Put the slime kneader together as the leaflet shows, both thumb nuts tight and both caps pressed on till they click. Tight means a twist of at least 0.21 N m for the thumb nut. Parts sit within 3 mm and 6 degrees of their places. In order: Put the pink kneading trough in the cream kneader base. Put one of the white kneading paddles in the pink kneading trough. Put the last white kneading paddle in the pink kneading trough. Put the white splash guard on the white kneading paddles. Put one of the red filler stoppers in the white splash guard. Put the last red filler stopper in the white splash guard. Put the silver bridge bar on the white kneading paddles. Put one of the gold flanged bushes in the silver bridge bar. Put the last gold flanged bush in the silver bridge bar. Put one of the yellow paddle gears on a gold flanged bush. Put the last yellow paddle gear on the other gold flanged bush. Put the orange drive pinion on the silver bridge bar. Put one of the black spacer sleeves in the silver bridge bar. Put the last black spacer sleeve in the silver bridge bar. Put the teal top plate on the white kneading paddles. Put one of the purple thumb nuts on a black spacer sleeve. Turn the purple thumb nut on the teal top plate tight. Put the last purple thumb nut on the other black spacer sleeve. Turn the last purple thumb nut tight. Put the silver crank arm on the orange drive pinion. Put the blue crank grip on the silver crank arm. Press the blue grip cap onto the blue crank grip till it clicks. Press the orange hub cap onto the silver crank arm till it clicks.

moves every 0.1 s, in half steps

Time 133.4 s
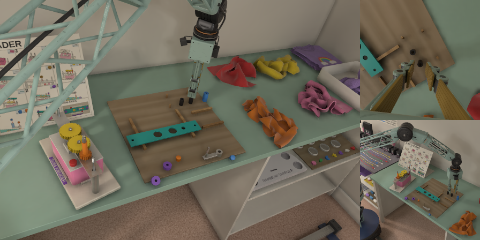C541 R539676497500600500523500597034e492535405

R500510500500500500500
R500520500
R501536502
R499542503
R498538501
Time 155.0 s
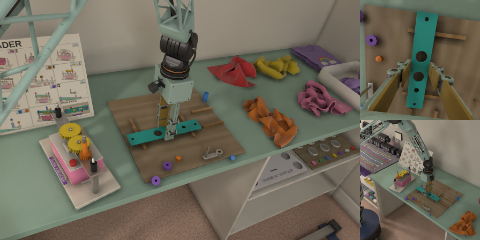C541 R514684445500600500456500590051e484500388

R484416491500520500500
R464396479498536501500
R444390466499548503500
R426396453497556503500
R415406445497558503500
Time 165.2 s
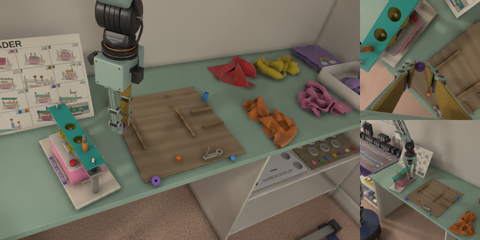C541 R474655417502600500533499595027e457467366

R368454531500460504500
R367460532500460506500
R367462532500460506500
R373470531500462504500
R385476529498466505500
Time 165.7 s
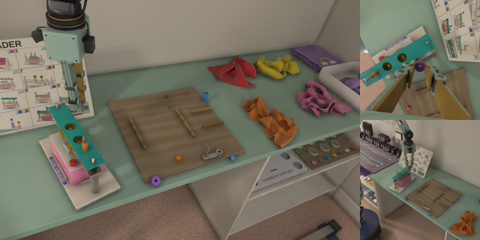C541 R441646425503600500499500600027e434461364

R402488523498474505500
R424498518500482506500
R453508512
R477514507
R494512502
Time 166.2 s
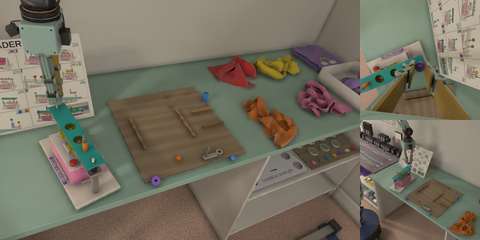C541 R427646428501600500488500599027e425461365

R500506500
hold
hold
R501506502
R501514502
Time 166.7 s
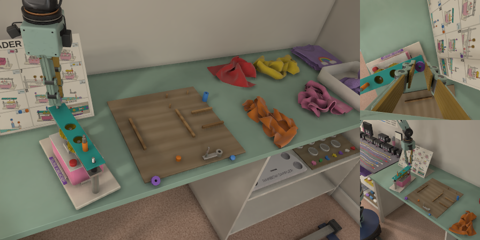C541 R427647428500600500488500599027e426462366

R501518502
R500518500
R500516500
R498516501
R500510500
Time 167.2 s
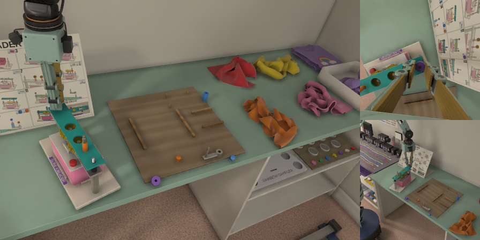C541 R427651428500600500488500599027e426464369

hold
hold
R501504502502534499500
R501504502500568500500
R501504502500586500500
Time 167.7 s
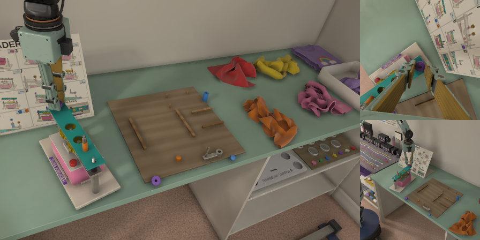C541 R427651428500600500518500598027e426464370

R499504503502586499500
R499504503502586499500
R499504503500584500500
R501504502500584500500
R501504502500584500500
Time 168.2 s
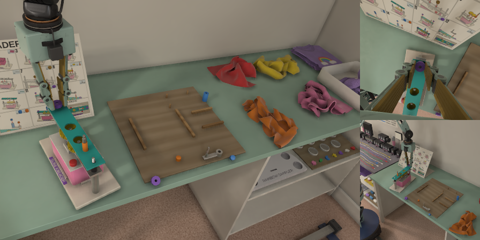C541 R427651428500600500580500560027e425464369

R501504504500586500500
R501504504500586500500
R501504504502586499500
R501504504502584499500
R501504504500584500500
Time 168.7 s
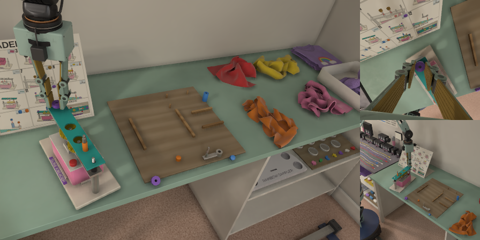C541 R427651428500600500599500489027e425464369

R501504504500584500500
R501504504502584499500
R501504504502586499500
R501504504500586500500
R503504503500586500500
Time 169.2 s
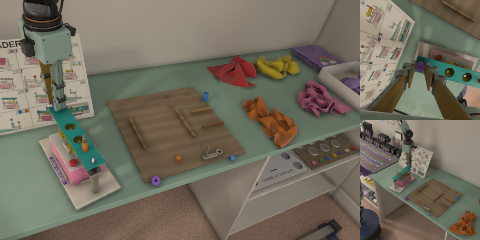C541 R427651428500600500565500424027e425464370

R503504503502586499500
R503504503500588500500
R503504503500590500500
R503504503500588500500
R503504501501588497500
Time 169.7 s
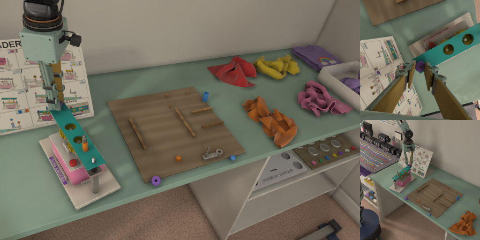C541 R427651428499600500493500400027e426465370

R503504501499588498500
R503504501500590500500
R503504501500590500500
R503504501502588499500
R503504501499588498500
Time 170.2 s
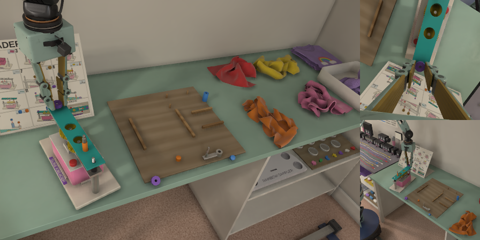C541 R427651428500600500424500435027e425465370

R503504501500588500500
R503504501500584500500
R503504501502558499500
hold
hold
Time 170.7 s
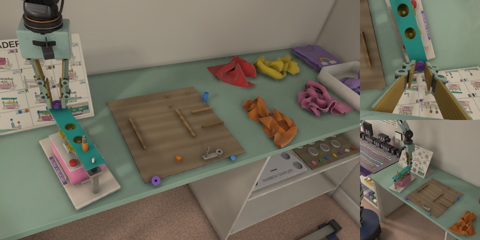C541 R427652429500600500402500478027e426465370

hold
R502504499500502500510
R502504499500502500507
hold
hold
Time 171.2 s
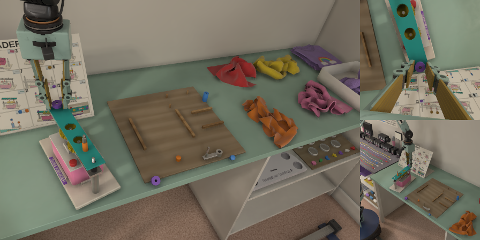C541 R427652428500600500402500479034e426465370

R501500502
hold
R500500500500484500500
R500500500500452500500
R500500500500426500500
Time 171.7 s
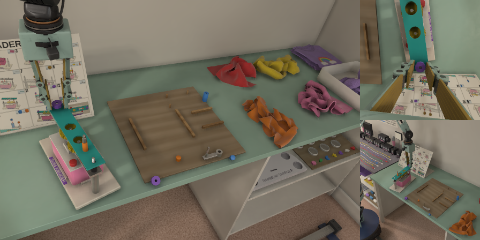C541 R427652429500600500409500458034e426465370

R500500500500414500500
R500500500500414500500
R500500500500414500500
R500500500500414500500
R500500500500414500500
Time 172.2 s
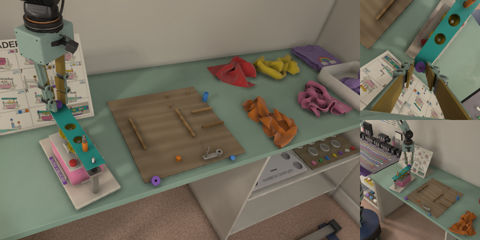C541 R427652428500600500465500406034e426465370

R500500500500416500500
R500500500500416500500
R500500500500414500500
R500500500500414500500
R500500500500414500500
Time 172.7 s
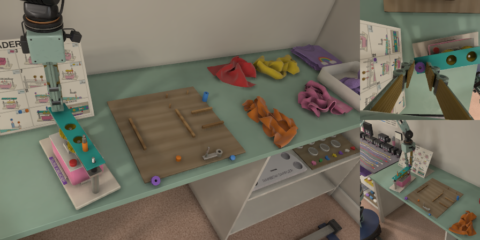C541 R427652428500600500540500408034e426465370

R500500500500416500500
R500500500500416500500
R500500500500414500500
R500500500500414500500
R500500500500414500500
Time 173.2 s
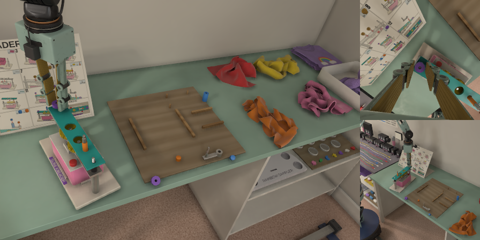C541 R427652428500600500592500461034e426465370

R500500500500416500500
R501500502500414500500
R501500502500414500500
R500500500500414500500
R499500498500416500500
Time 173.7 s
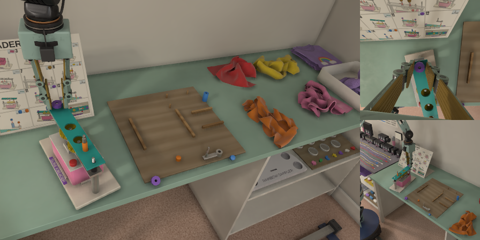C541 R427652429500600500593500537034e426465370

R500500500500416500500
R500500500500414500500
R500500500500414500500
R500500500500416500500
R500500500500416500500
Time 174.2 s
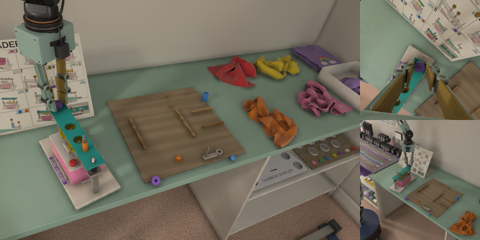C541 R427652429500600500542500591034e426465370

R500500500500414500500
R500500500500414500500
R500500500500414500500
R500500500500416500500
R500500500500414500500
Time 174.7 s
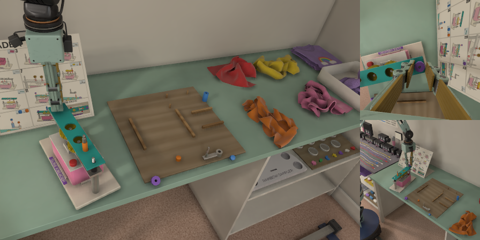C541 R427652429500600500467500594034e425465370

R500500500500414500500
R500500500500414500500
R500500500500416500466
R500500500500440500500
R500500500500472500500
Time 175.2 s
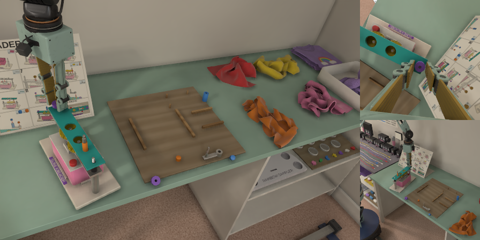C541 R427652429500600500416500554030e425465370

hold
hold
hold
R500500500501502502500
R500500500501526502500
R500500500500558500500
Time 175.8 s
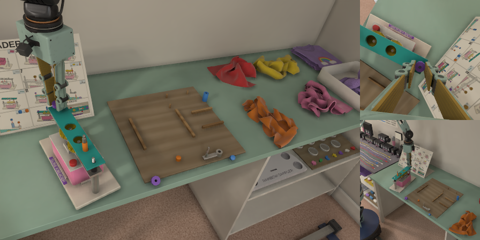C541 R427652429500600500419500559027e425465370

R500500500500580500500
R500500500500584500500
R500500500500586500500
R500500500500586500500
R500500500500586500500
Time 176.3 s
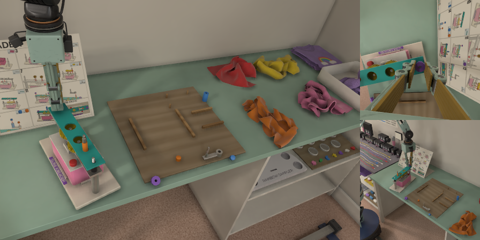C541 R427652428500600500480500598027e426465370

R500500500502586499500
R499500503500586500500
R499500503500586500500
R499500503500584500500
R501500502502584499500
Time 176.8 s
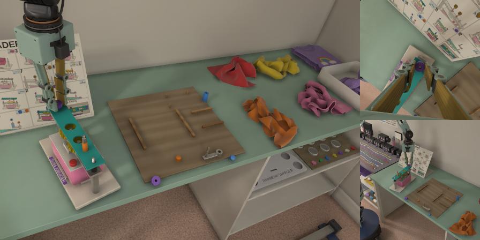C541 R427652428500600500554500584027e426465370

R501500502502586499500
R499500503502586499500
R500500504502586499500
R501500504502586499500
R501500504502586499500
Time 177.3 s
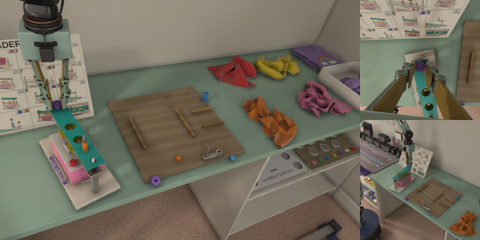C541 R427652428500600500597500523027e425465370

R501500504502586499500
R501500504502584499500
R501500504502584499500
R501500504502586499500
R501500504502586499500
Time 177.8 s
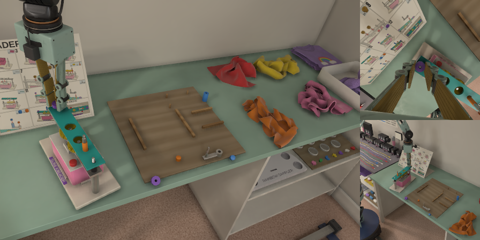C541 R427652428500600500586500449027e425465370

R501500504500586500500
R503500503502584499500
R503500503502586499500
R503500503499586498500
R503500503500586500500
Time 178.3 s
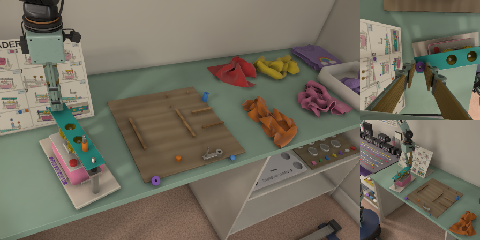C541 R427652428500600500526500403027e425465370

R503500503502584499500
R503500501501584497500
R503500501499586498500
R503500501500586500500
R504500500500586500500
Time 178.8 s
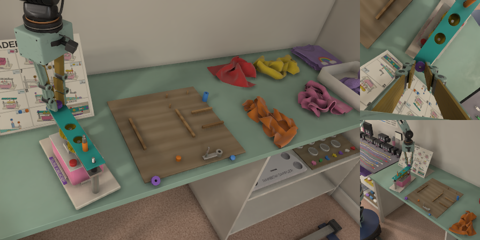C541 R427652428500600500451499413027e425465370

R503500501499586498500
R503500501499586498500
R503500501502586499500
R502500499502578499500
R502500499500550500500
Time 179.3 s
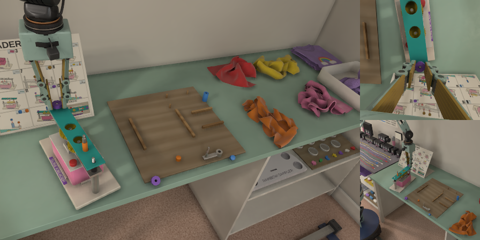C541 R427652429500600500405500470027e426465370

R502500499499520498500
hold
hold
R502500499500498500510
R502500499500498500507
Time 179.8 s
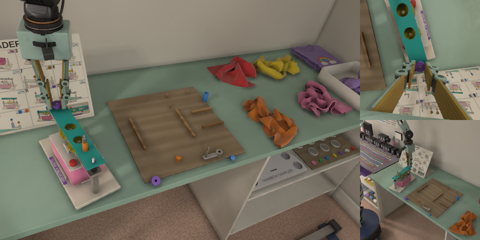C541 R427652429500600500402500479029e426465370

hold
hold
R500500500499494498500
R500500500500466500500
R498500501500436500500
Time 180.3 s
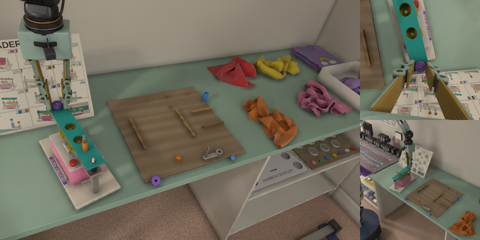C541 R427652429500600500405500470034e426465370

R500500500500418500500
R500500500500414500500
R500500500500414500500
R500500500500414500500
R500500500500414500500
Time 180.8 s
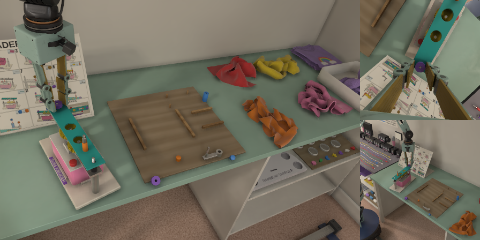C541 R427652429500600500451500413034e425465370

R500500500500414500500
R500500500500414500500
R500500500500414500500
R500500500500416500500
R500500500500416500500
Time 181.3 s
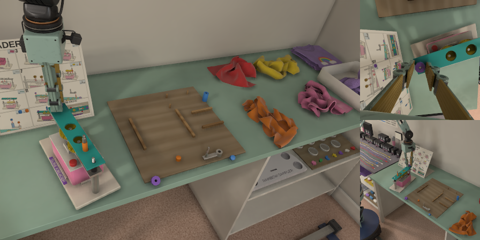C541 R427652428500600500526500404034e425465370

R500500500500414500500
R500500500500414500500
R501500502500414500500
R501500502500414500500
R500500500500416500500
